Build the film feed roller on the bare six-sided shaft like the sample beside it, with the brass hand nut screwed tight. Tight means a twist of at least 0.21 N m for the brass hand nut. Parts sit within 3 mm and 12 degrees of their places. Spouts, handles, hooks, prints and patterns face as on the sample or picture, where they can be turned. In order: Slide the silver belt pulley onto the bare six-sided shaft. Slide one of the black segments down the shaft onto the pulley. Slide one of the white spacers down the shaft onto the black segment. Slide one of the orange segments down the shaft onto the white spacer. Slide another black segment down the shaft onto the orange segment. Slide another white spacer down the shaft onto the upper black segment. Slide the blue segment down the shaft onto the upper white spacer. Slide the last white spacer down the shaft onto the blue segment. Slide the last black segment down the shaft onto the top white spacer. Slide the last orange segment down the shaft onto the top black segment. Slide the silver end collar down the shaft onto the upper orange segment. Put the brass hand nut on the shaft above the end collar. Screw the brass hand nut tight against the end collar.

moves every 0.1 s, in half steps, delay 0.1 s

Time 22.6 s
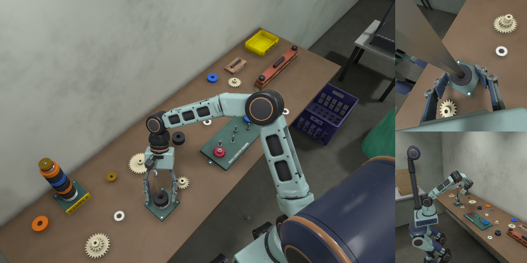C554 R467750362498584446400500504078e546653383

R486482555
R469478568
R439486556
R412498535503498499482
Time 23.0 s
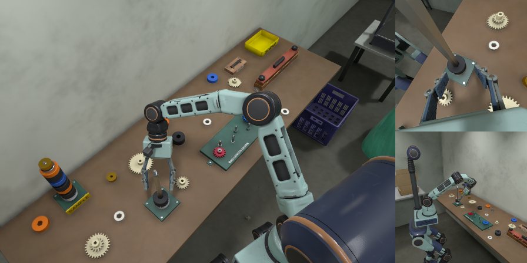C554 R464746373498584446400500504078e544657385

R397506506
R393506482500498500500
R410502451500494500500
R426498423501490503500
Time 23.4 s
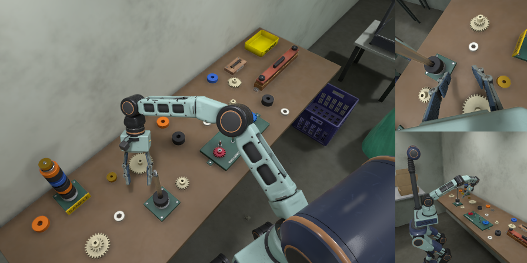C554 R444746376499584446400500502059e525671383

R443496407501490503500
R457502411499492502500
R474514436499494502500
R486522465
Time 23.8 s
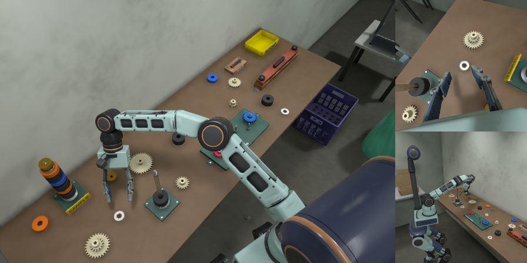C554 R430746358503584446400500495060e513674375

R494516487
hold
R500498500500500500500
hold
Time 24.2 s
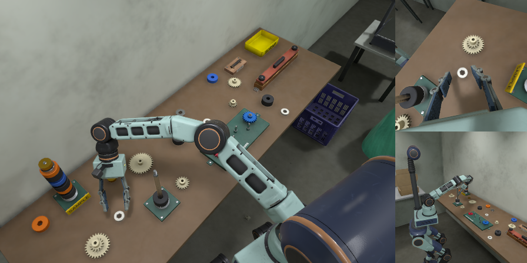C554 R428749353503584446400499494060e511675374

hold
R502512497
R501528491
R500548486
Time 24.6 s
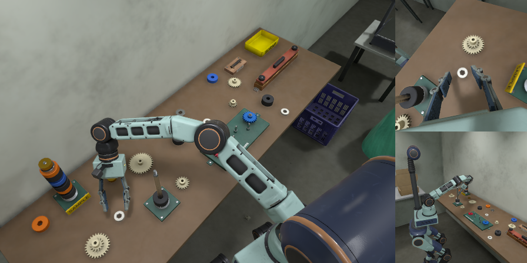C554 R429749353503584446400500494060e511675374

R502558482500500500466
R501542487
R502520494
hold
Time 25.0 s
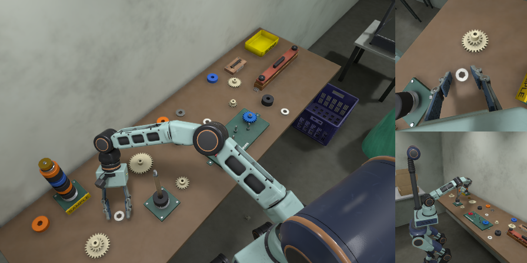C554 R429760350503584446400500493052e510679375

R500502500
hold
hold
hold
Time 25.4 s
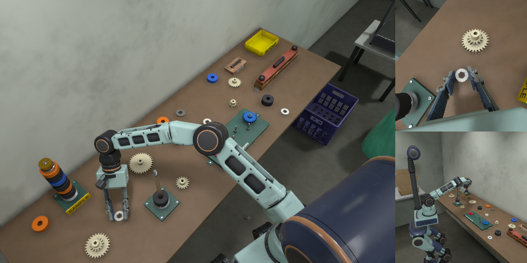C554 R429760350503584446400500494036e510679375

R500498500
R500486500
R502464501
R505434503500504500500
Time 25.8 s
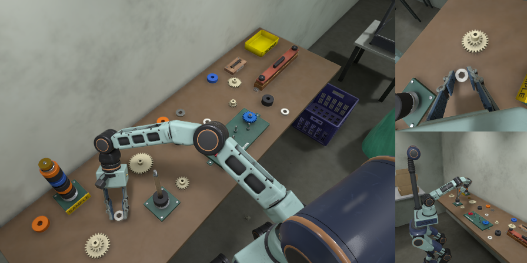C554 R429758350503584446400500494036e510678375

R511408505500508500500
R518394505500518500500
R525394506498528499500
R525394509498534499500
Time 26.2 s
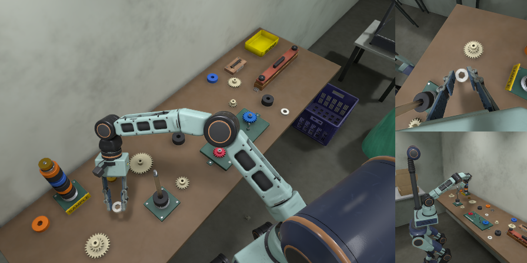C554 R432738351497584447400499504036e517666374

R525394509498534499500
R525392509498536499500
R525394509498536499500
R533398511498536499500
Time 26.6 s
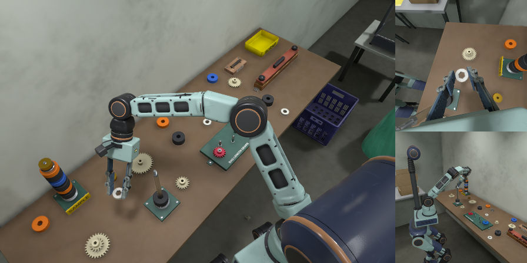C554 R438715353482584449405499531036e533648371

R545402514500538500500
R564416519500536500500
R578434523498534499500
R589464528498528499500
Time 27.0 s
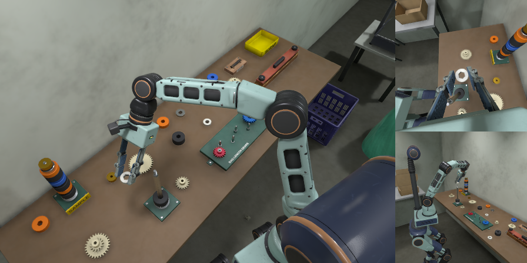C554 R450695356468584456418499557036e551632359

R590488526498520499500
R573500520498510499500
R548504514
R522504507
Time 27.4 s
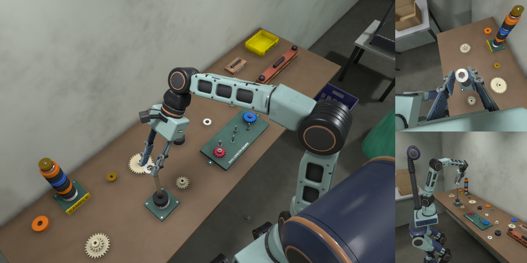C554 R466692361462584460427499568036e565623343

hold
hold
R500500500
R500502500
R499510502503500499500
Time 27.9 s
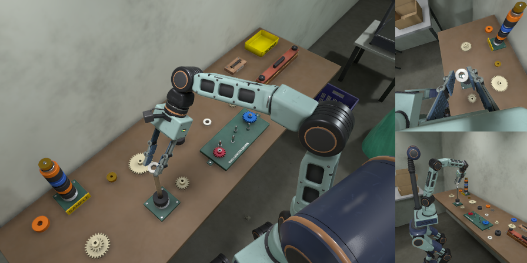C554 R468693361463584460426500567036e566622341

R499520502
R497530501
R499536502
R500534500
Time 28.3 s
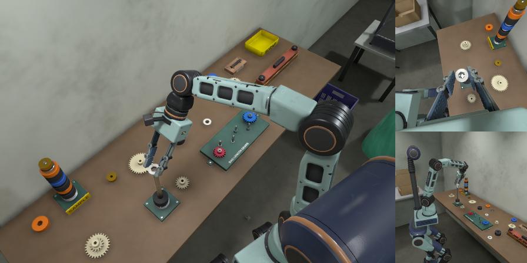C554 R468697361464584461426499567036e566623342

R500532500
R500530500
R502536501
R500552500e500508526
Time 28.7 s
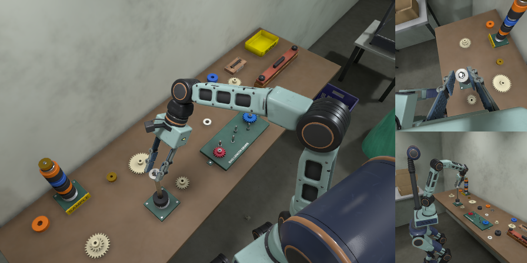C554 R468704361464584460426499567036e565623345

R500572500e498514537
R500584500e493516541
R498590499e489520543
R500592500e487524546
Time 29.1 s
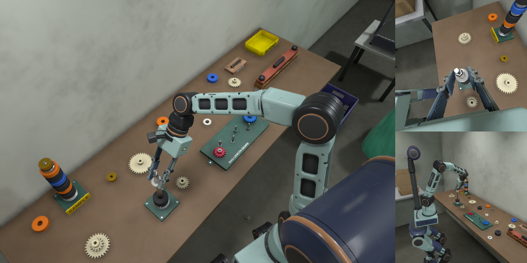C554 R468719361464584460426500567036e565626352

R500592500e486526548
R500576500
R500558500
R500540500
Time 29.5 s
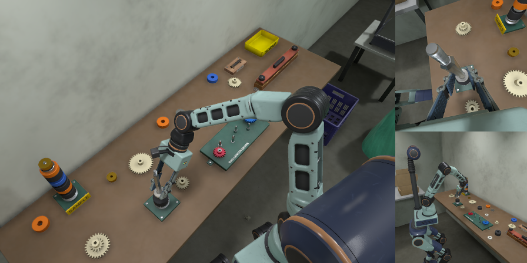C554 R468739362463584460426500567036e561633365

R500522500501500498524
R500508500
hold
hold
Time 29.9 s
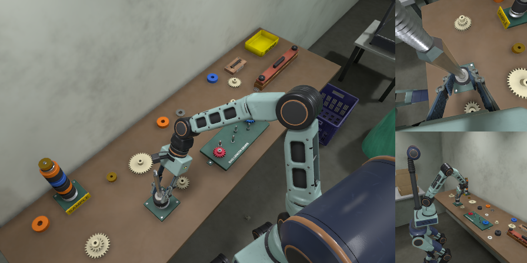C554 R468744361464584460426500567044e560634366

hold
hold
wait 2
R510494511500500500518
R521488527
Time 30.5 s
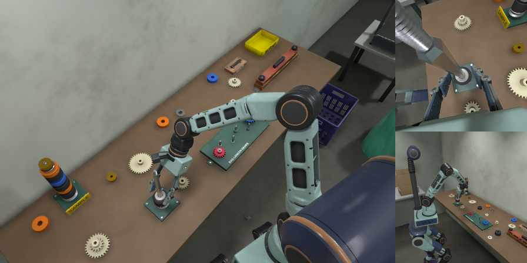C554 R468744362464585461426500567060e560634366

R534480552499502502500
R539478574500506500500
R526486594500516500500
R505496605500528500500
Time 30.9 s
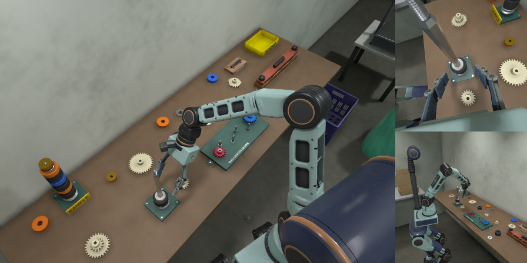C554 R474740372463584461427499569078e566633366

R495506610500534500500
R489508611500536500500
R487510610500536500500
R486508609500534500500
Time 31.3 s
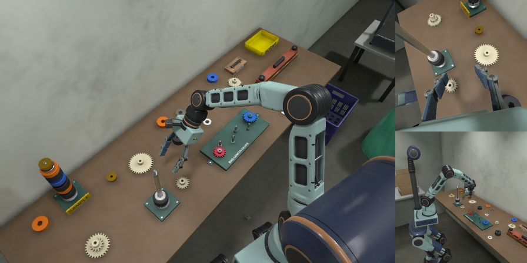C554 R474740396455584470445500584078e567637372

R486508609502530501500
R487508610502526501500
R487508610502516501500
R488508606
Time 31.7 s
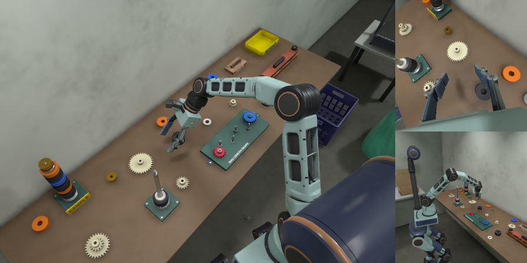C554 R471741420449584481465500594078e564644380

R486510605
R487510607
R486514605
R487518596
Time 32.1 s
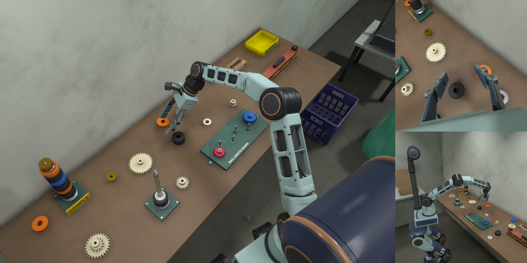C554 R468743444449584482467500594078e557659391

R490522565
R497524536
R498512515502502501500
hold
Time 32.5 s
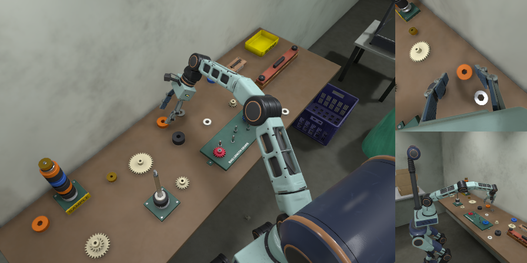C554 R467748458448584482467500594078e550676398

hold
hold
hold
hold
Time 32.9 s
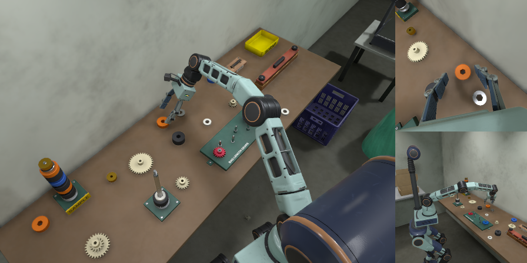C554 R467748459448584483468500595078e550676398

R496512500
R488528500
R482550495
R480558494500500500466
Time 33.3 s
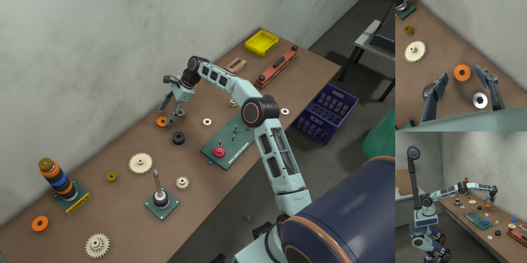C554 R465752459448584483468500595078e549678399

R486544496
R493520500
hold
R500502500
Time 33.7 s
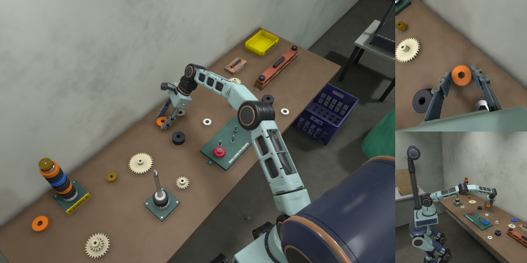C554 R462760458448584483468500595055e547683400

hold
hold
hold
R500500500
R501486498
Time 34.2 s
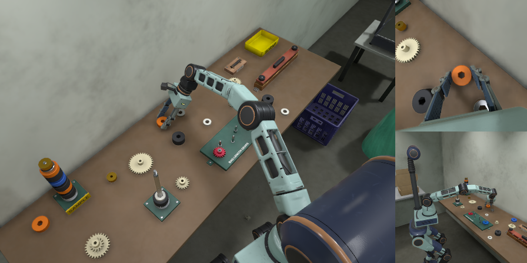C554 R462760458448584483468500595054e547682400

R500468496
R501438479500496500500
R502420459500490500500
R503414438500480500500
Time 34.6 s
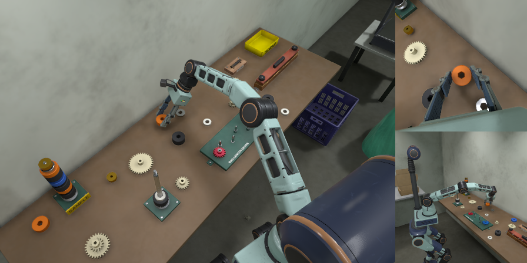C554 R462751455448584482466500594054e548678398

R505422425500470500500
R504428418498464499500
R504428418498462499500
R504428418498462499500
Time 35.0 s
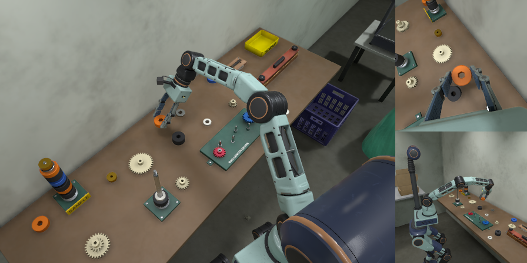C554 R464734439454584471446499584054e551664392

R506426416497462501500
R506426416499462502500
R504430418500462500500
R503428419498468499500
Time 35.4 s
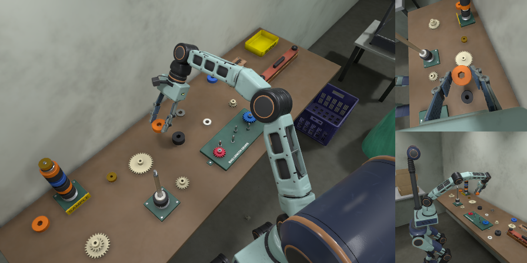C554 R465718420464584460425499566054e551655386

R503428419498476499500
R506428419497486501500
R506430416
R505438413500498500500
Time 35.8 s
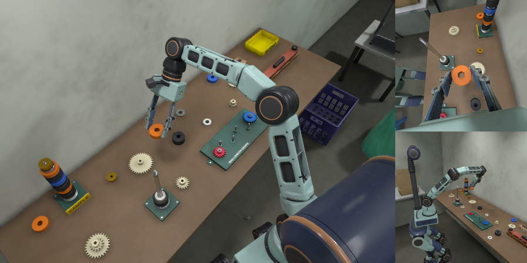C554 R466703402470584455416499554054e552646378

R505446406
R506458400
R506472397
R505486399
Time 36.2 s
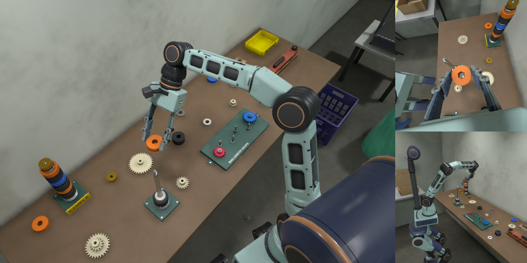C554 R467693381471584455415499553054e558633364

R505496406
R505502428
R503504457
R500502481497500501500
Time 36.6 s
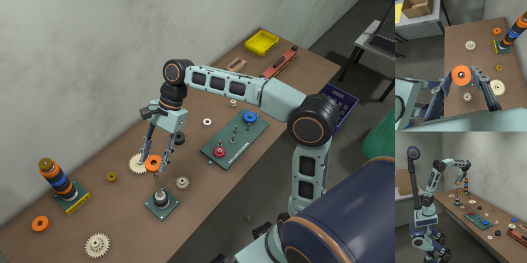C554 R468692363471584455415499553054e562625349

R502500494
hold
hold
R497510501501500498500
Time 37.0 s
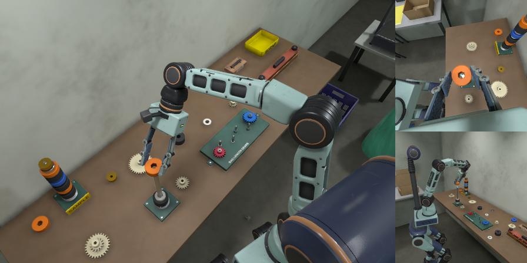C554 R468692361471584454415500553054e563625348

R497520501501498498500
R497530501
R499534502
R500534500
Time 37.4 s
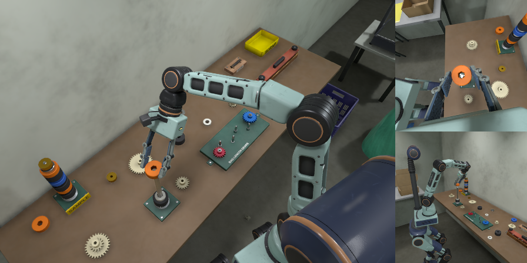C554 R467698361472584454415500553054e562625349

R500530500
R500528500
R502528501
R500544500
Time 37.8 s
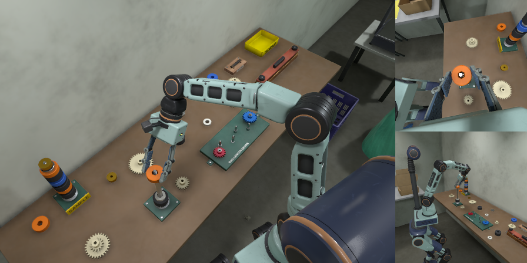C554 R468704361472584454415500553054e561626351

R499562502
R500580500
R500588500
R500590500
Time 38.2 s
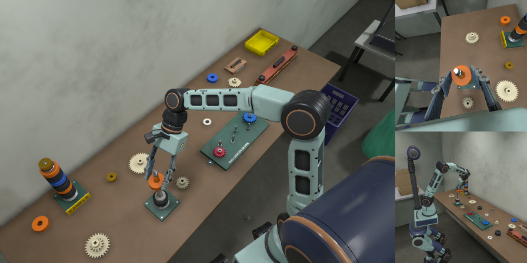C554 R468719362472584454415500553054e560628356

R500586500
R500572500
R500552500
R500534500
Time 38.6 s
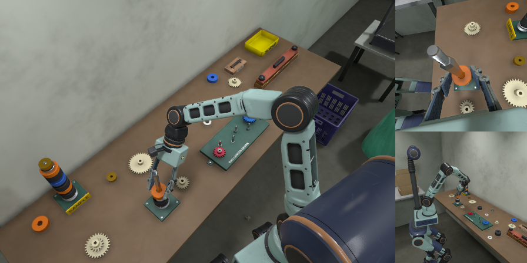C554 R467736362471584454415500553054e557633364

R500520500503502499523
R500508500
R500502500500500500500
hold
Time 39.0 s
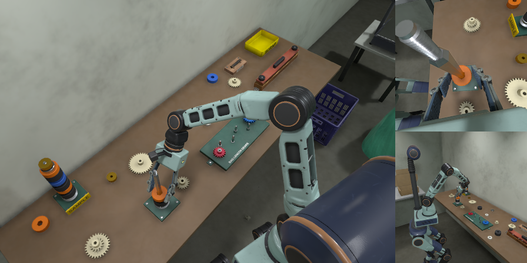C554 R467740362471584455415500553067e556635366

hold
hold
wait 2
R505494510
R515488526
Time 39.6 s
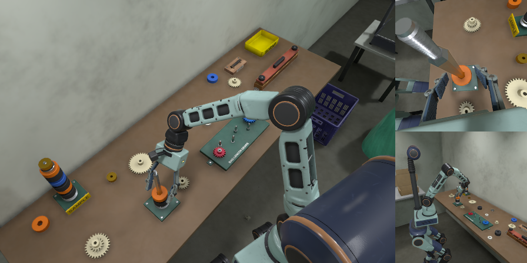C554 R467740362471584454415500553078e556635366

R526482549
R533480568500502500500
R534486585500510500500
R527496593500518500500
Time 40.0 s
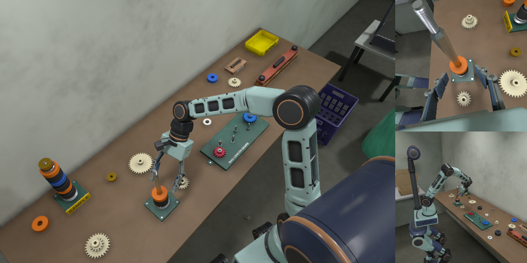C554 R472737372471584455416500554077e560635367

R519508597500524500500
R515514599500526500500
R514516598500524500500
R514514598500522500500
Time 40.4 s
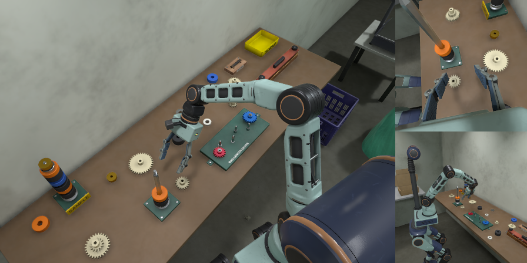C554 R477737393464584460425500567078e563638373

R514516598500516500500
R514516598500510500500
R514516598
R515516597
